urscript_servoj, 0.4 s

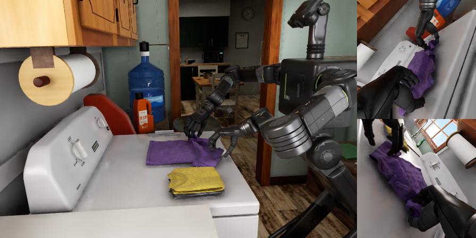R joints 84 61 -105 121 34 -34 38, 459 -170 928, 31 0 -95, 66 72 22, 40, tips 15 19 124, 21 74 125, 4 75 125, -12 75 122, -28 77 109. L joints 72 36 -102 135 5 -79 75, 379 34 930, 38 0 -93, -79 53 -32, 41, tips 15 -19 124, 21 -74 125, 4 -75 125, -12 -75 121, -28 -77 109. Torso joints 330. Base. Camera 593 1048 1353, -4 -96 -26, -100 5 -2
servoj([1.4597, 1.0718, -1.8270, 2.1108, 0.5955, -0.5872, 0.6682]) # right
rq_move(148) # right
set_thumb([0.015, 0.019, 0.124]) # right
set_index([0.021, 0.074, 0.125]) # right
set_middle([0.004, 0.075, 0.125]) # right
set_ring([-0.012, 0.075, 0.122]) # right
set_little([-0.028, 0.077, 0.109]) # right
servoj([1.2575, 0.6272, -1.7875, 2.3571, 0.0908, -1.3759, 1.3074]) # left
rq_move(147) # left
set_thumb([0.015, -0.019, 0.124]) # left
set_index([0.021, -0.074, 0.125]) # left
set_middle([0.004, -0.075, 0.125]) # left
set_ring([-0.012, -0.075, 0.121]) # left
set_little([-0.028, -0.077, 0.109]) # left
set_torso([0.330])
set_base([0.000, 0.000, 0.0000])

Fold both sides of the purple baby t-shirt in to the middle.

servoj([1.4875, 1.0802, -1.8350, 2.1171, 0.6393, -0.5857, 0.6402]) # right
rq_move(149) # right
set_index([0.021, 0.075, 0.125]) # right
set_ring([-0.012, 0.074, 0.122]) # right
servoj([1.2757, 0.6374, -1.7739, 2.3697, 0.1321, -1.3670, 1.2952]) # left
set_ring([-0.013, -0.074, 0.121]) # left
set_base([0.000, 0.000, -0.0002])
